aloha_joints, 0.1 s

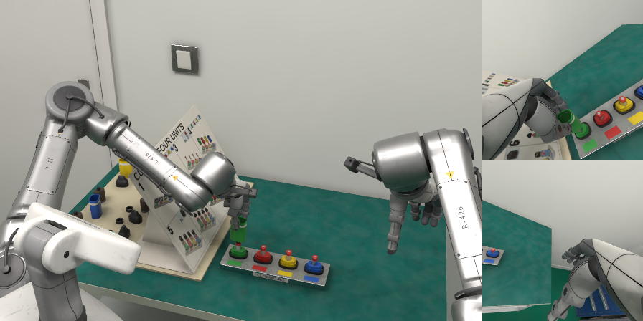R joints 94 70 -49 90 -98 95 -141, 623 -251 317, 0 0 -100, 100 0 0, 104, tips 9 -10 133, 25 112 135, 7 113 135, -11 113 131. L joints 116 63 -109 127 69 -74 117, 625 178 126, 2 -1 -100, -90 -43 -1, 20, tips 15 -31 134, 25 -67 136, 7 -68 135, -11 -47 61. Torso joints 553. Base. Camera -204 -595 959, 64 59 -50, 68 -73 0
[2.023, 1.093, -1.909, 2.215, 1.213, -1.293, 2.038, 0.20, 0.015, -0.031, 0.134, 0.025, -0.067, 0.136, 0.007, -0.068, 0.135, -0.011, -0.047, 0.061, 1.633, 1.228, -0.848, 1.565, -1.717, 1.659, -2.456, 1.00, 0.009, -0.010, 0.133, 0.025, 0.112, 0.135, 0.007, 0.113, 0.135, -0.011, 0.113, 0.131, 0.553, 0.000, 0.000, 0.000]

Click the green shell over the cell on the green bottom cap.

[2.001, 1.116, -1.903, 2.239, 1.175, -1.276, 2.101, 0.05, 0.014, -0.060, 0.123, 0.022, -0.048, 0.129, 0.006, -0.055, 0.129, -0.011, -0.046, 0.061, 1.632, 1.229, -0.848, 1.565, -1.717, 1.658, -2.456, 1.00, 0.009, -0.010, 0.133, 0.025, 0.112, 0.135, 0.007, 0.113, 0.135, -0.011, 0.113, 0.131, 0.553, 0.000, 0.000, 0.000]
